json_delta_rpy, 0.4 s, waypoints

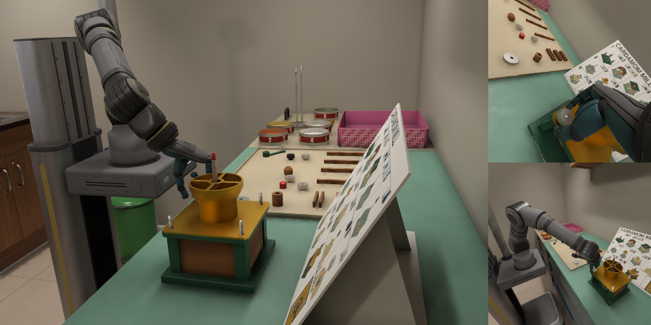R 395 -334 917, 0 2 -100, 94 33 1, 23, tips 13 14 105, 13 64 105, 5 36 62. Base. Camera 707 -1046 1203, -28 92 -29, 96 27 -6

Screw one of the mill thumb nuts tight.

{"arm": {"position": {"x": 9.5, "y": 14.1, "z": 1.7}, "rotation": {"roll": -0.5, "pitch": 0.1, "yaw": 0.0}, "thumb": {"thumb_x": -0.3, "thumb_y": 0.1, "thumb_z": 0.0}, "index": {"index_x": 0.0, "index_y": -0.2, "index_z": 0.0}, "middle": {"middle_x": 0.0, "middle_y": 0.0, "middle_z": 1.0}}}
